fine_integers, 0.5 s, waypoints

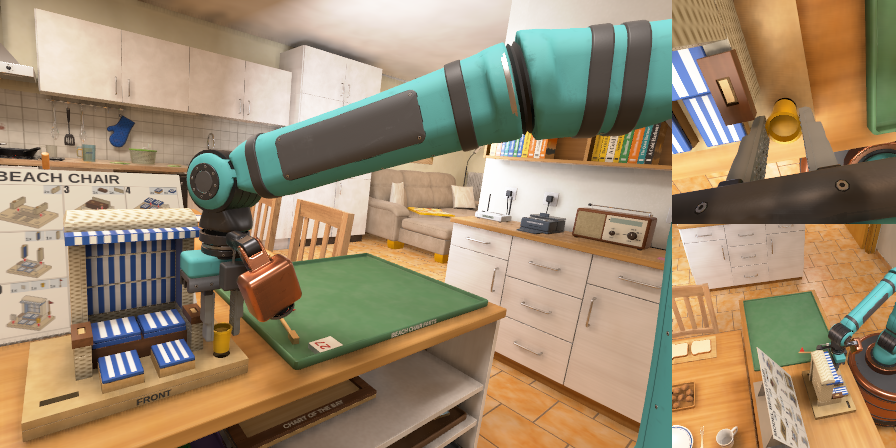R 399 460 867, 0 0 -100, 42 -91 0, 29. Base. Camera -127 427 1136, 95 -24 -18, -22 -97 9
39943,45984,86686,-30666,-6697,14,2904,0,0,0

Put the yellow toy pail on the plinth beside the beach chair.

39854,45822,86303,-30654,-6695,-158,143,0,-2,0
